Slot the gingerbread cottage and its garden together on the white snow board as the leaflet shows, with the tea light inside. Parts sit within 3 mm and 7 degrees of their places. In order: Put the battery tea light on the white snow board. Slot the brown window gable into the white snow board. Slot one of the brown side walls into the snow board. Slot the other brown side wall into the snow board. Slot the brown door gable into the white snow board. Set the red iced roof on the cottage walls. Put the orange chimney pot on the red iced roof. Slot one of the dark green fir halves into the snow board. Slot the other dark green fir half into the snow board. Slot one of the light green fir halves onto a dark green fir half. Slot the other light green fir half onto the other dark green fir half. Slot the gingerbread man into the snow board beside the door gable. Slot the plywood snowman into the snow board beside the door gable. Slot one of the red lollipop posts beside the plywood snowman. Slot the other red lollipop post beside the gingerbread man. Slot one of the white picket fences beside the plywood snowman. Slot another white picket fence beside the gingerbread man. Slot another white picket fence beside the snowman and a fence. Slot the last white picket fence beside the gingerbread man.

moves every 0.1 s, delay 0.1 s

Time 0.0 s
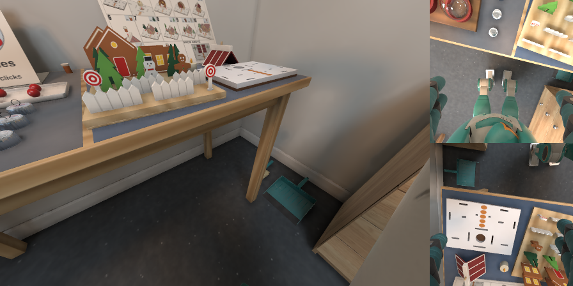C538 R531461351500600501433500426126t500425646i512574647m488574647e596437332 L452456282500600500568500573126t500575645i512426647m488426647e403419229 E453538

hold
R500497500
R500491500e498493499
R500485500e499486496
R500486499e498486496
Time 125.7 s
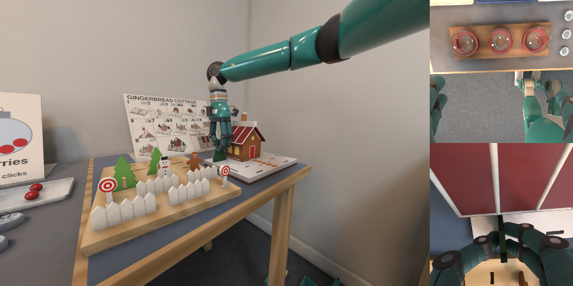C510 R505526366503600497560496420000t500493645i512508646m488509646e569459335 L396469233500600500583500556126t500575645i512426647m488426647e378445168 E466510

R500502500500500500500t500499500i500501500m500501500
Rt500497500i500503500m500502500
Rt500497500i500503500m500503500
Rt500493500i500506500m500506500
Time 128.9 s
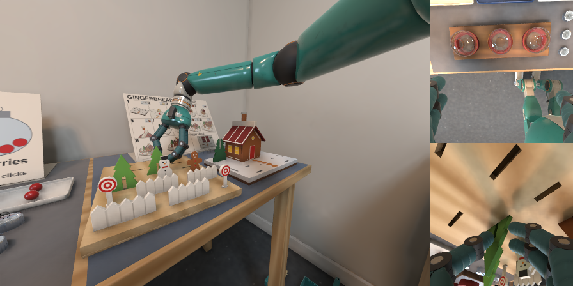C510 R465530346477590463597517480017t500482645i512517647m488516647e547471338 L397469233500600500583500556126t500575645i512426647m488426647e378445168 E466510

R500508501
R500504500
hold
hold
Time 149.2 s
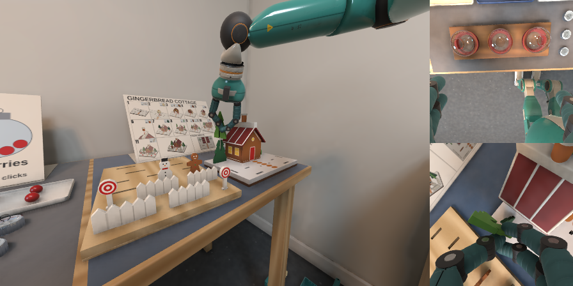C510 R507510360490588546597519484000t500496644i512508647m488500643e585446324 L397470233500600500583500556126t500575645i512426647m488426647e378445168 E466510

R500515500t500520488i500472483
R500515500
R501516500
R500515500
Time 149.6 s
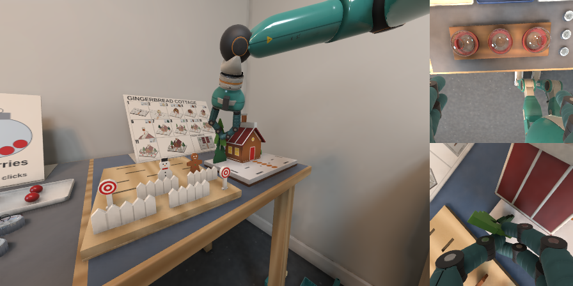C510 R507516360490588546597519483000t500496644i512508647m488500643e584448325 L397470233500600500583500556126t500575645i512426647m488426647e378445167 E466510

R500513500
R500510500
R500506500
hold
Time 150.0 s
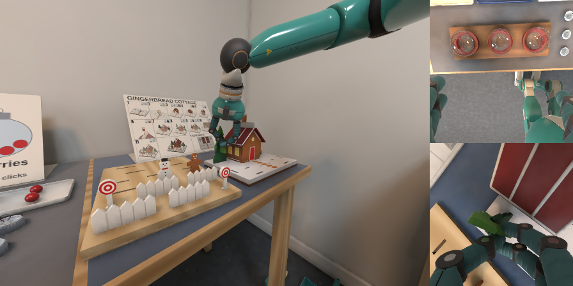C510 R507521360490588546597519483000t500496644i512508647m488500643e584450326 L397470233500600500583500556126t500575645i512426647m488426647e378445167 E466510

hold
R500500500
R500501500
R500505500i500471482
R500510500
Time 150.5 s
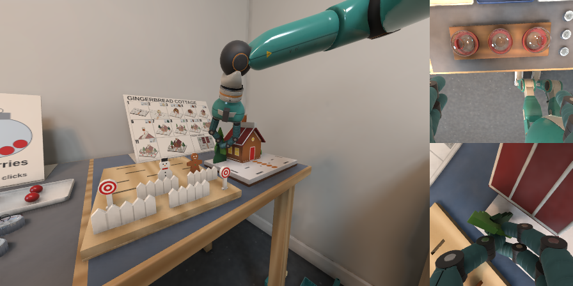C510 R507522360490588546597519483000t500496644i512508647m488500643e583450327 L397470233500600500583500556126t500575645i512426647m488426647e378445167 E466510

R500513500
R500514500e497500502
R500512500
R500509500
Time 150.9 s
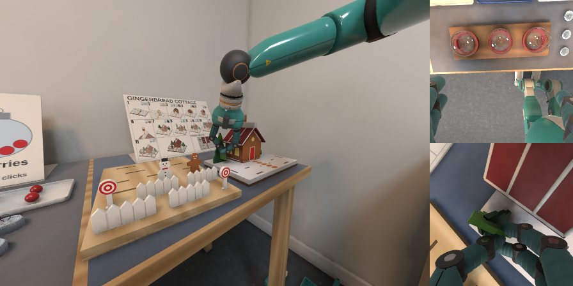C510 R507527360490588546597519483000t500496644i512508647m488500643e582451327 L397470233500600500583500556126t500575645i512426647m488426647e378445167 E466510

R500507500
R500505500
hold
hold
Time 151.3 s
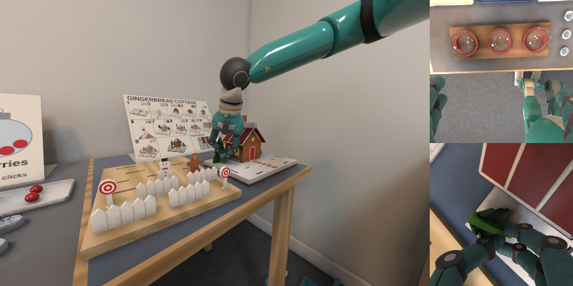C510 R507530360490588546597519483000t500496644i512508647m488500643e581451328 L397470233500600500583500556126t500575645i512426647m488426647e378445168 E466510

hold
Rt500510495i500484492m500493496
Rt500499500i500499500m500499500
Rt500499500i500501500m500501500
Rt500498500i500502500m500503500
Rt500497500i500503500m500504500
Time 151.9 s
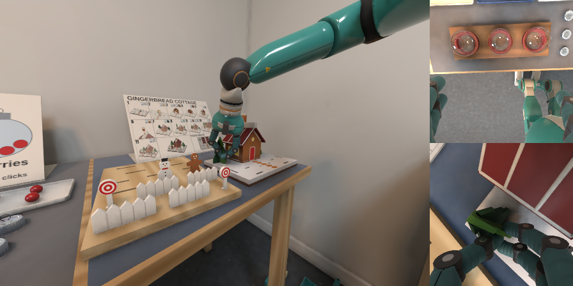C510 R507530360490588546597519484000t500494644i512510647m488502644e581452328 L397470233500600500583500556126t500575645i512426647m488426647e378445168 E466510

Rt500491500i500507499m500509501
Rt500489501i500508499m500510502
Ri500505500m500509502
Rt500496501i500501500m500506502
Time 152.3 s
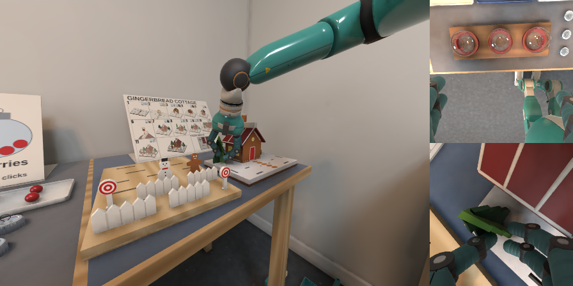C510 R507531360490588546597519483011t500486645i512517646m488511645e581452328 L397470233500600500583500556126t500575645i512426647m488426647e378445168 E466510

Rt500496501m500504501
hold
R500499500t500496501
R500499499t500495501m500501500
R501499498
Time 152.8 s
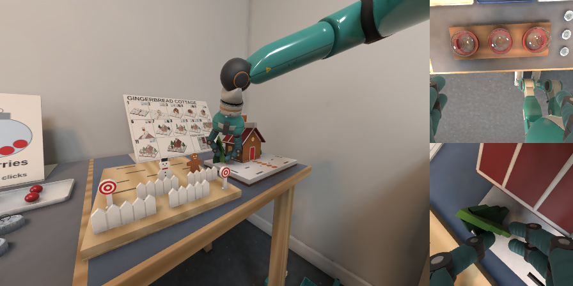C510 R507531360490588546597519483015t500484645i512517647m488516646e581452328 L397470233500600500583500556126t500575645i512426647m488426647e378445168 E466510

R502499497t500496501
R504498495t500497501
R504494494t500500501
R504486495t500502500
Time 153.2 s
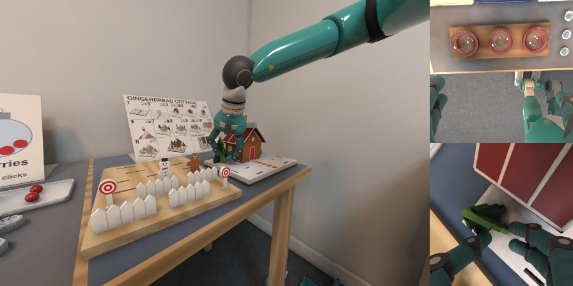C510 R508530358490588546597519483020t500480646i512517647m488516646e583451327 L397470233500600500583500556126t500575645i512426647m488426647e378445167 E466510

R502479497
R501473499
R500475500
R500482500t500501500
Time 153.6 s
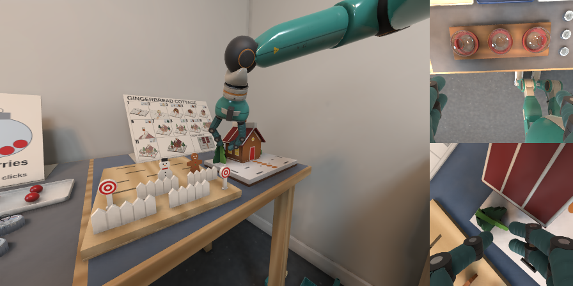C510 R509520357490588546597520483018t500482646i512517647m488516646e586449325 L397470233500600500583500556126t500575645i512426647m488426647e378445167 E466510

R500489500
hold
hold
hold
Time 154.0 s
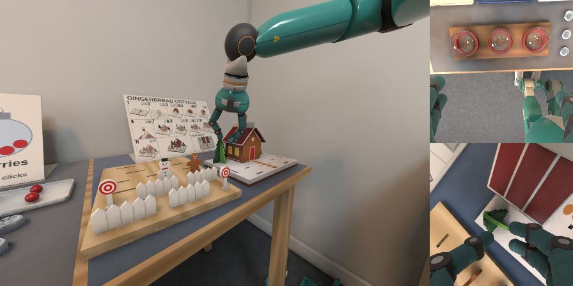C510 R509516357490588546597519483017t500482646i512517647m488516646e587448324 L397470233500600500583500556126t500575645i512426647m488426647e378445168 E466510

R500494500500501500500
R499488499500502500500
R495484497499504499500
R491484495498507498500
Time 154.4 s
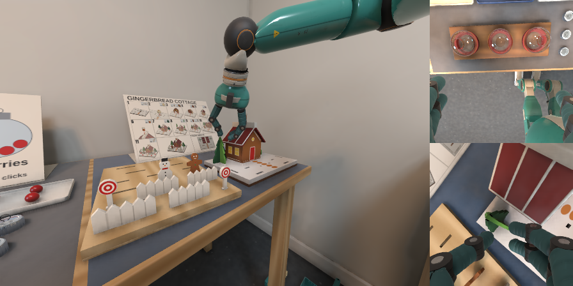C510 R509513357491588546596519481017t500482646i512517647m488516646e587448324 L397470233500600500583500556126t500575645i512426647m488426647e378445168 E466510

R488488493497510497500e477488508
R485493491496513497500e469489510
R482499489495516497500
R481504488494518497500
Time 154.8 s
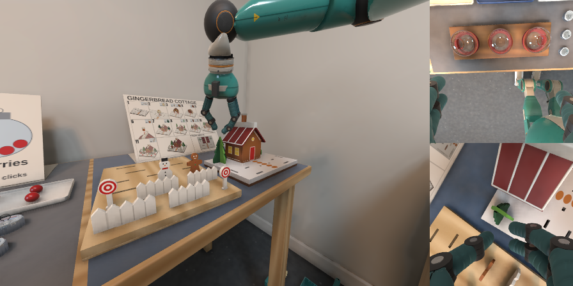C510 R503508353502591542592514465017t500482646i512517647m488516646e577444327 L397470233500600500583500556126t500575645i512426647m488426647e378445168 E466510

R481507488494518497500
R481509487494518497500
R480510487494518497500
R480510488494518498500
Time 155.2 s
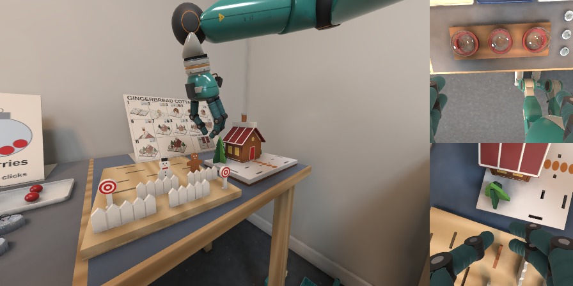C510 R495511348516594531580506440017t500482646i512517647m488516646e561443332 L397470233500600500583500556126t500575645i512426647m488426647e378445168 E466510

R481513488493518499500
R483518489494517499500
R485523491495514499500e476510503
R488526492496511500500e481509502
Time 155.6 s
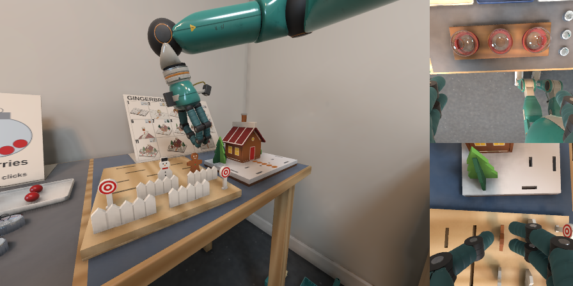C510 R487518342525595517561498421017t500482646i512517647m488516646e547446334 L397470233500600500583500556126t500575645i512426647m488426647e378445168 E466510

R492524495497507501500
R497522497498504501500
R499517499
R500512500
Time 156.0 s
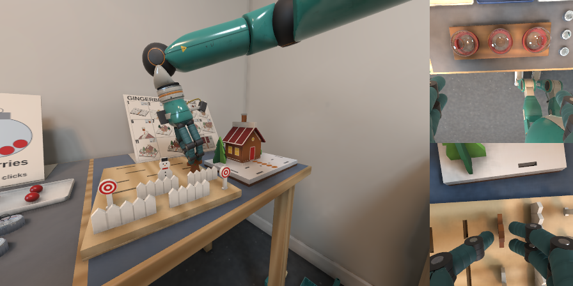C510 R485528340525596510553495416017t500482646i512517647m488516646e541450335 L397470233500600500583500556126t500575645i512426647m488426647e378445168 E466510

R500506500500500500500
hold
hold
Rt500505500i500496500m500497500
Rt500506500i500495500m500496500
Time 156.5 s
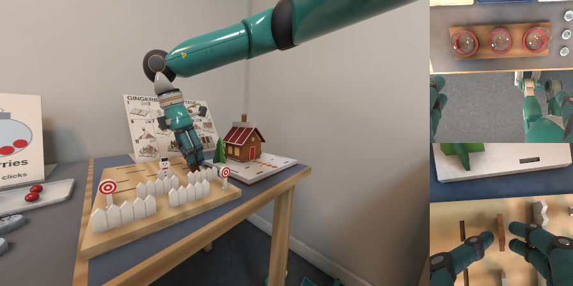C510 R485531340526596510553495416017t500483646i512517647m488516646e541452335 L397470233500600500583500556126t500575645i512426647m488426647e378445168 E466510

Rt500506500i500495500m500496500
Rt500506500i500495500m500496500
Rt500506500i500495500m500496500
Rt500506500i500495500m500496500
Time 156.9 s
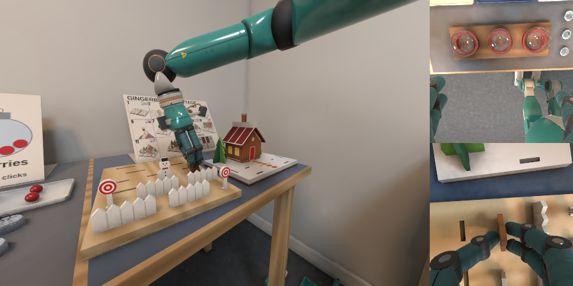C510 R485531340525596510553495416004t500490646i512511647m488512646e541452335 L397470233500600500583500556126t500575645i512426647m488426647e378445168 E466510

Rt500506497i500496498m500497498
Rt500516491i500488494m500488495
Rt500525484i500480489m500481490
Rt500527482i500478488m500478489
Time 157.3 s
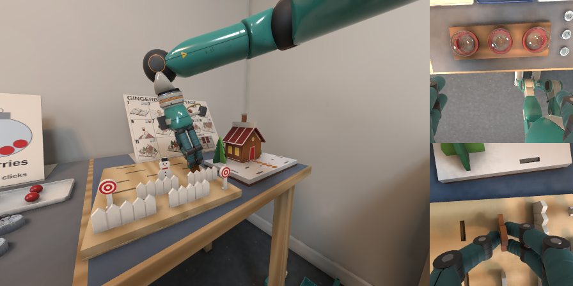C510 R485531340525596510553495416001t500492645i512510647m488511646e541452335 L397470233500600500583500556126t500575645i512426647m488426647e378445168 E466510

R500499500i500477488
R500495500
R500491500t500525484m500478489
R500487500
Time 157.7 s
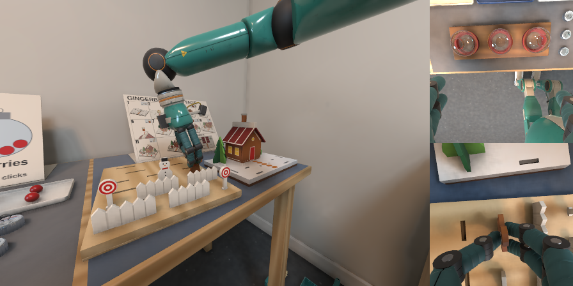C510 R485529340525596510553495416000t500493645i512510646m488510646e541451335 L397470233500600500583500556126t500575645i512426647m488426647e378445168 E466510

R501483501
R507479502
R515476504
R527476507500498499500
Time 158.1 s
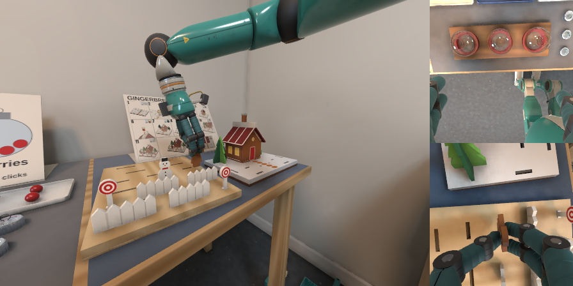C510 R487521341525596511553495416000t500493645i512510646m488510646e543448335 L397470233500600500583500556126t500575645i512426647m488426647e379445168 E466510

R537479510499498499500
R544485512499498500500
R548491512499498500500e548495491
R548498512499498499500
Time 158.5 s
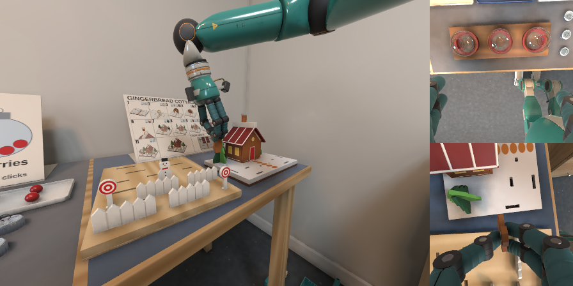C510 R503513345525596511556495417000t500493645i512510646m488510646e559445333 L397470233500600500583500556126t500575645i512426647m488426647e378445167 E466510

R544503512499498499500
R535513510500498499500
R525519507
R515521504
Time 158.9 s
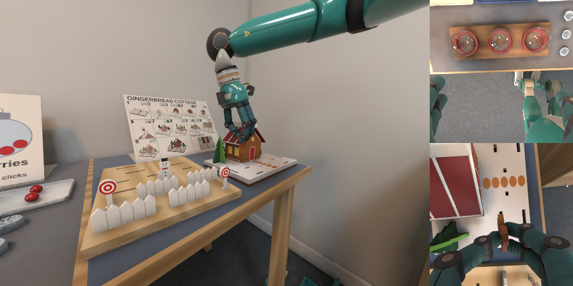C510 R521517350526596511558493419000t500493645i512510646m488510646e576446329 L397470233500600500583500556126t500575645i512426647m488426647e378445167 E466510

R507519502
R502515500
R500510500
R499505500
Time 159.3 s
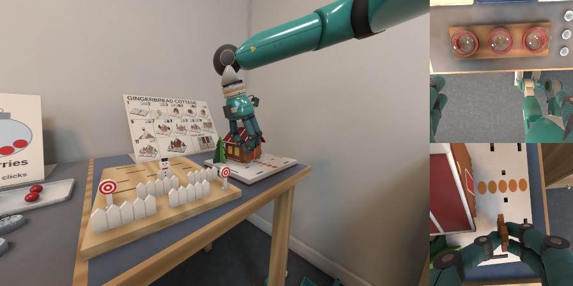C510 R524524350526596511558493419000t500493645i512510646m488510646e579449328 L397470233500600500583500556126t500575645i512426647m488426647e378445168 E466510

R500502500
hold
hold
R500500500499500500500
R499501501498501499500
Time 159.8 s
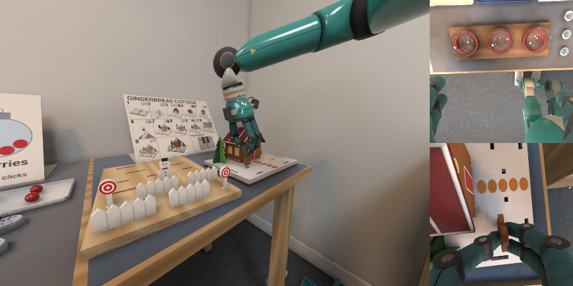C510 R523525350526596511558493419000t500493645i512510646m488510646e578449329 L397470233500600500583500556126t500575645i512426647m488426647e378445168 E466510

R499501501498501499500
R499502501498501499500
R500503501499501499500
R500506500
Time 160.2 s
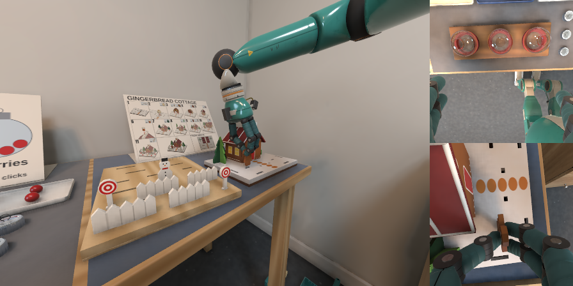C510 R523525351527596508557490418000t500493645i512510646m488510646e577450329 L397470233500600500583500556126t500575645i512426647m488426647e378445168 E466510

R500507500
R500506500
R500503500
R500501500
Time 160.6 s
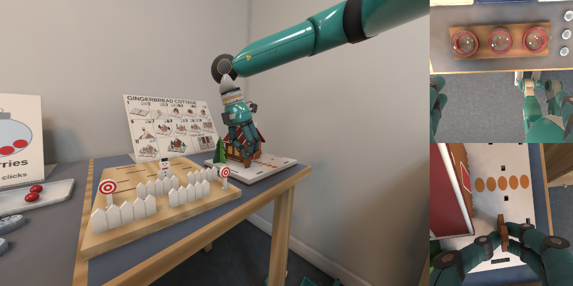C510 R523528351528596507557490418000t500493645i512510646m488510646e576451330 L397470233500600500583500556126t500575645i512426647m488426647e378445168 E466510

hold
Rt500524485m500477488
R500501500
R500503500
R500505500
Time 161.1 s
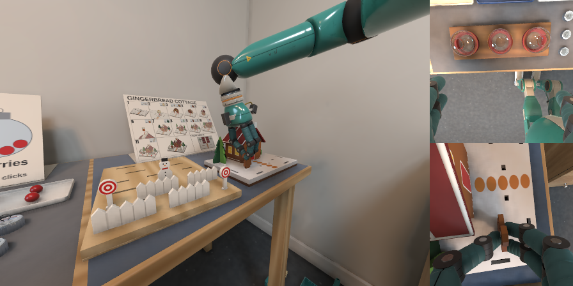C510 R523528351528596507557490418000t500493645i512510646m488510646e576451330 L397470233500600500583500556126t500575645i512426647m488426647e378445168 E466510

R500505500
R500504500
hold
hold
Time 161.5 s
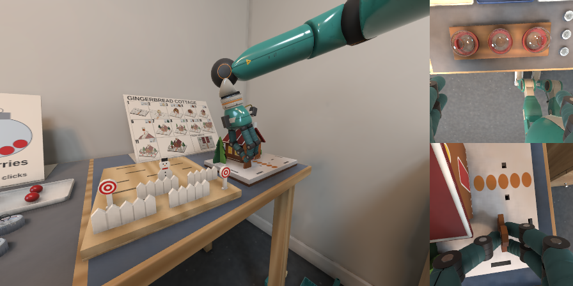C510 R523530351528596507557490418000t500493645i512510646m488510646e576451330 L397470233500600500583500556126t500575645i512426647m488426647e378445168 E466510

R500502500t500513494i500488495m500488495
Rt500501500i500499500m500499500
Rt500499500i500501500m500501500
Rt500498500i500503500m500503500
Rt500497499i500503499m500503499
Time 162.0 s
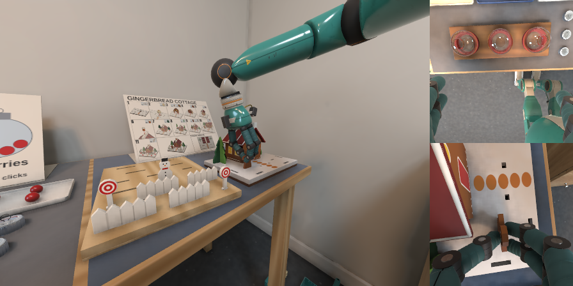C510 R523530351528596507557490418003t500491645i512511647m488512646e576451330 L397470233500600500583500556126t500575645i512426647m488426647e378445168 E466510

Rt500493500i500505500m500506500
Rt500492500
Rm500502501
Ri500501500
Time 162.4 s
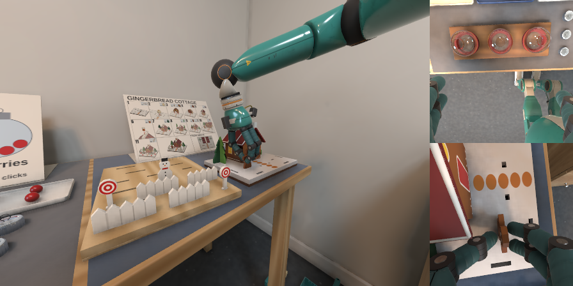C510 R523531351528596507557490418014t500485645i512515646m488517646e576452330 L397470233500600500583500556126t500575645i512426647m488426647e378445168 E466510

hold
R500496500
R500491500
R497484499499500501500e500493498
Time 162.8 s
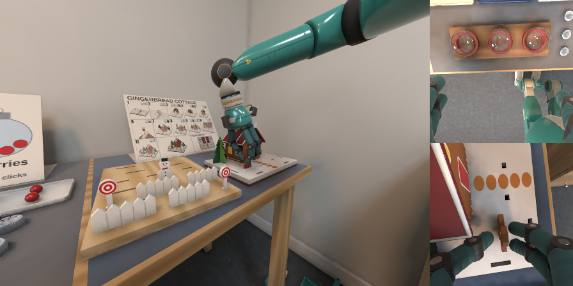C510 R523529351528596507557490418017t500482645i512516646m488517647e576451330 L397470233500600500583500556126t500575645i512426647m488426647e378445168 E466510

R493478497498501502500e500489497
R486477495497501505500
R477481492495501508500
R468488488494501510500
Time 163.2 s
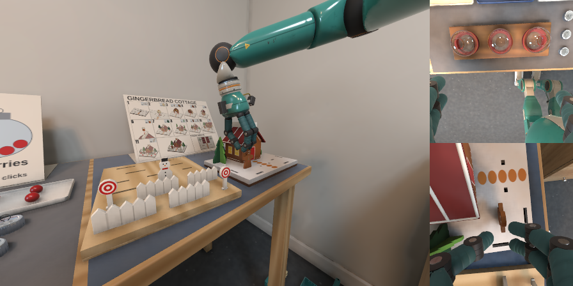C510 R519521349522597504556490418017t500482645i512516646m488517647e576448329 L397470233500600500583500556126t500575645i512426647m488426647e378445168 E466510

R460495485492501513500
R456499484491501515500
R455500484491501515500
R455501483491501515500
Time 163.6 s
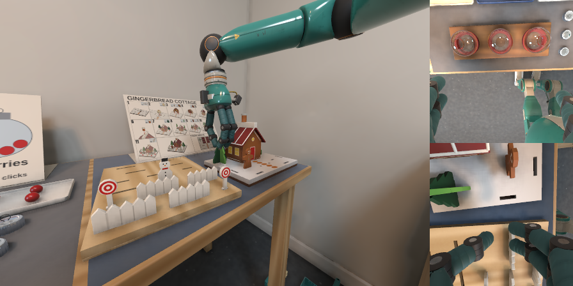C510 R501519342503600492557492418017t500482645i512516646m488517647e571448331 L397470233500600500583500556126t500575645i512426647m488426647e378445168 E466510

R455501483491502516500e486505505
R457503484491502516500e488504504
R460506485492501514500
R467513488494501512500
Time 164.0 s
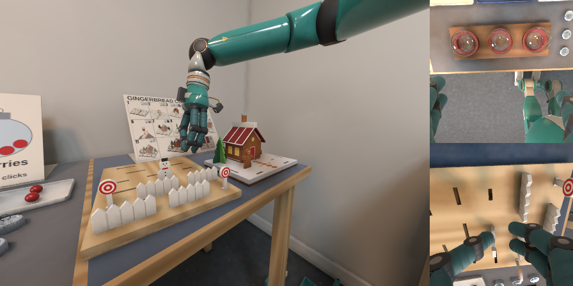C510 R481519335481596479557494418017t500482645i512516646m488517647e565450333 L397470233500600500583500556126t500575645i512426647m488426647e378445168 E466510

R476521491495501509500
R485524495497501506500
R493522497
R498518499499500501500
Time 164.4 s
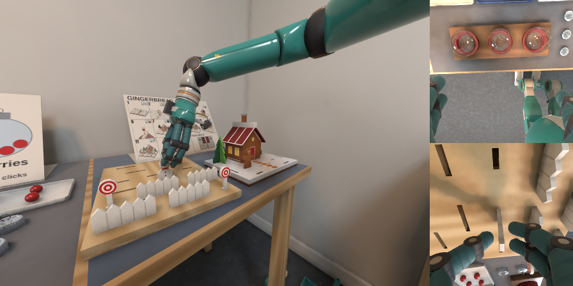C510 R471528331470592474557495418017t500482645i512516646m488517647e560456335 L397470233500600500583500556126t500575645i512426647m488426647e378445168 E466510

R500513500
R500509500
hold
hold
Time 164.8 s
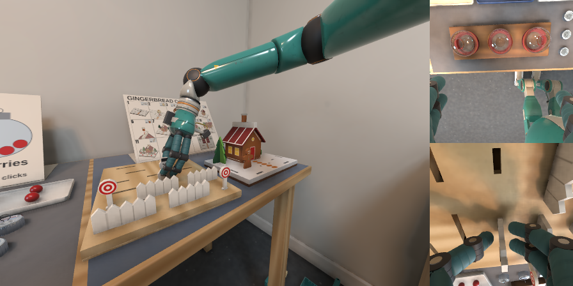C510 R471533331470591473557495418017t500482645i512516646m488517647e559459336 L397470233500600500583500556126t500575645i512426647m488426647e378445168 E466510

hold
Rt500504500i500495500m500495500
hold
Rt500504500i500495500m500495500
Rt500504500i500495500m500495500
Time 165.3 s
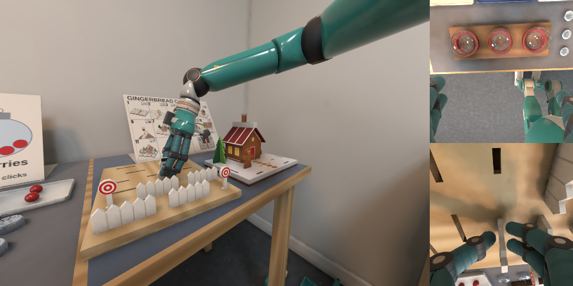C510 R471533331470591473557495418010t500485645i512513647m488513647e559459336 L397470233500600500583500556126t500575645i512426647m488426647e378445168 E466510

Rt500504500i500495500m500495500
Rt500504500i500495500m500494500
Rt500499500i500495500m500494500
Rt500509495i500492496m500492496
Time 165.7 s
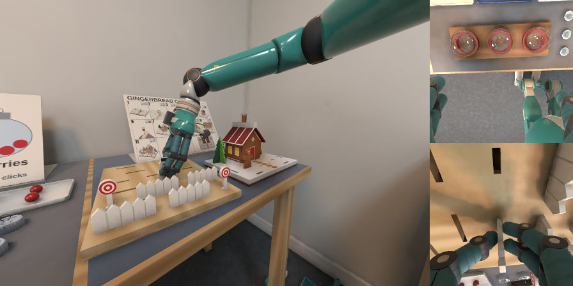C510 R471533331470591473557495418003t500488646i512509647m488509647e559459336 L397470233500600500583500556126t500575645i512426647m488426647e378445168 E466510

Rt500521489i500485492m500485492
Rt500529483i500480488m500481488
R500497500
R500493500i500479489m500480489
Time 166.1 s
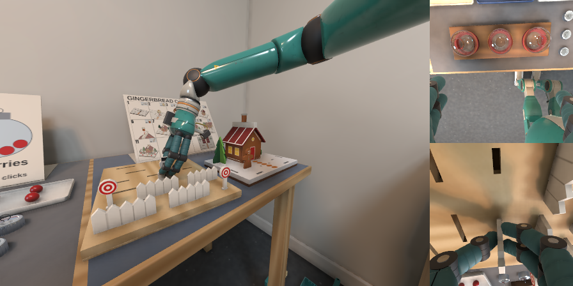C510 R471533331470591473557495418000t500490644i512507646m488507646e559459336 L397470233500600500583500556126t500575645i512426647m488426647e378445168 E466510

R500487500t500526485
R501484501
R506479503
R512474507
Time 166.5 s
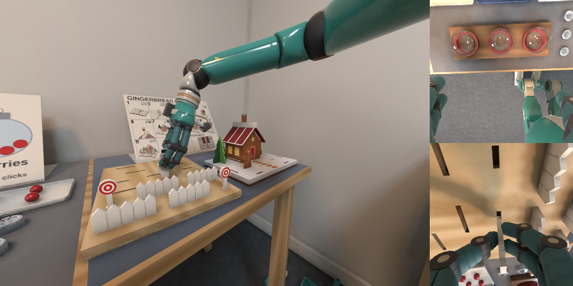C510 R471527332470591473557495418000t500490644i512507646m488507646e560457336 L397470233500600500583500556126t500575645i512426647m488426647e378445168 E466510

R521471511500499500500
R532471517
R539473520e530490489
R542476522499499500500e531490487
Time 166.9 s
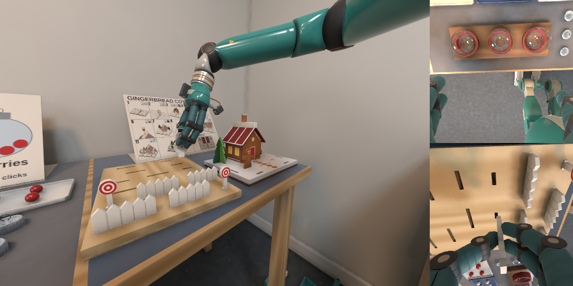C510 R482515337470591473557495418000t500490644i512507646m488507646e569453333 L397470233500600500583500556126t500575645i512426647m488426647e379445168 E466510

R544480523499498499500
R544482524
R545483524499498499500
R545482524
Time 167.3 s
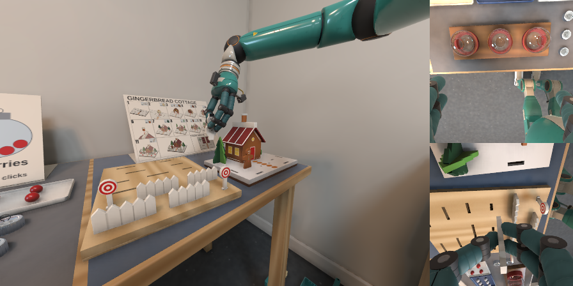C510 R501506347471591472559494419000t500490644i512507646m488507646e582450327 L397470233500600500583500556126t500575645i512426647m488426647e378445167 E466510

R545482523
R545482523500499499500
R545483523500498499500
R545483524
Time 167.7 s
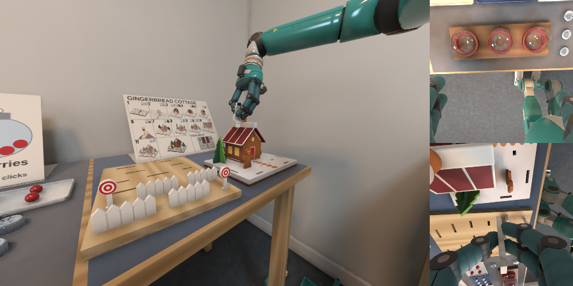C510 R521498357472591471560493420000t500490644i512507646m488507646e590450323 L397470233500600500583500556126t500575645i512426647m488426647e378445167 E466510

R544487524499499499500
R544493523499499499500
R541504522500498499500
R536518519
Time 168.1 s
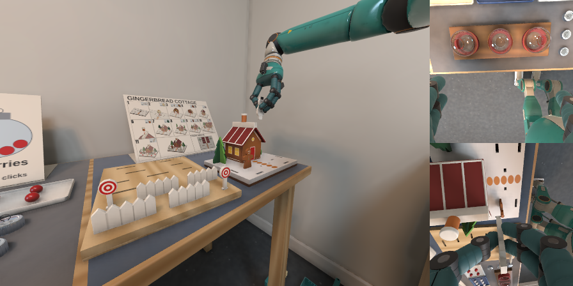C510 R541494367473591469561492421000t500490644i512507646m488507646e593450321 L397470233500600500583500556126t500575645i512426647m488426647e378445167 E466510

R528532515e501505501
R521543511e500504502
R514546508e499507504
R509546504500500499500
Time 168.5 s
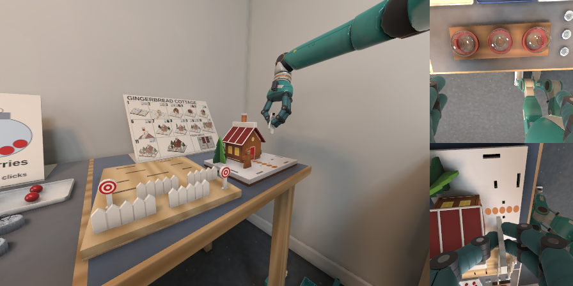C510 R552508373474591469562491422000t500490644i512507646m488507646e593452321 L397470233500600500583500556126t500575645i512426647m488426647e378445168 E466510

R504539502
R501531501
R500522500
R500515500
